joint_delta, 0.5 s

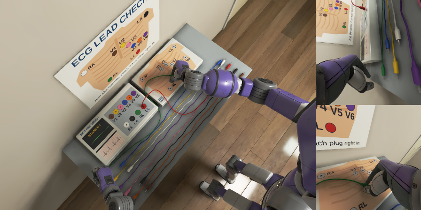R joints 70 19 -46 80 6 -86 94, 649 -146 64, 25 18 -95, 62 -78 1, 1, tips 15 34 125, 16 57 125, 7 44 66, -10 42 59. L joints 82 71 -84 87 27 -16 4, 591 444 60, 50 50 -71, -72 69 -2, 5, tips 15 -32 124, 16 -62 125, 6 -43 74, -10 -40 66. Torso joints 452. Base. Camera 401 243 1054, 20 -21 -96, -75 -66 -1

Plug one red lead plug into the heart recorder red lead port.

R478626512552664665289499t501506498i501494498m500500500r500500499 L500500500500500500500499t500500500i499501500m500500500r500500500 B500500500
